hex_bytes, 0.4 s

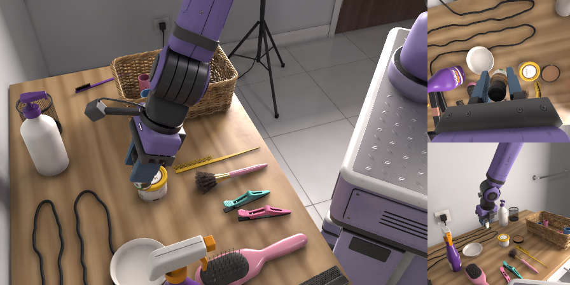R -126 538 481, -41 90 -15, -34 0 94, 31. Camera 723, 0 70 71, 100 0 0

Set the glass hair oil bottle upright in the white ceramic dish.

84446BAEC8427F475CFF7
